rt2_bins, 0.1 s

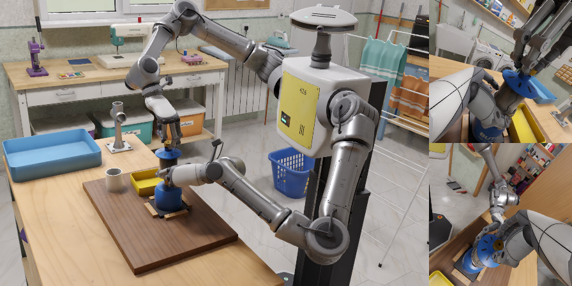R 566 -29 268, 0 -1 -100, -27 96 -1, 34, tips 14 25 134, 26 75 135, 7 76 135, -11 43 71. L 565 -17 163, 10 -88 -46, -99 -11 -1, 42, tips 12 -11 134, 17 -90 135, 7 -49 67, -11 -47 60. Base. Camera 919 1141 818, -36 -84 -41, -92 38 4

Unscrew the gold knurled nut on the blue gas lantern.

0 128 128 128 128 128 128 170 128 128 128 128 128 128 128 128 128 128 128 128 128 128 128 128 128 128 189 128 128 128 128 128 128 128 128 128 128 128 128 128 128 128
